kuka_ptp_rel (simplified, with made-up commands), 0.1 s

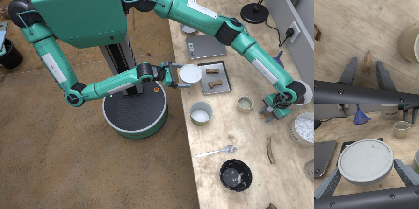R joints 38 -11 -81 95 -138 46 -4, 292 391 138, -9 88 -47, 99 10 1, 108. L joints 29 63 -20 48 -102 85 -103, 506 754 17, 7 -22 -97, -95 -31 0, 39. Torso joints 760. Camera 860 291 1010, -44 -5 -90, 9 99 -10

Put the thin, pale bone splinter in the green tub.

R: GRIP(100.0)
L: PTP_REL {A1 -0.68, A2 0.14, A3 0.39, A4 0.22, A5 0.52, A6 -0.44, A7 -0.22}
L: GRIP(12.8)
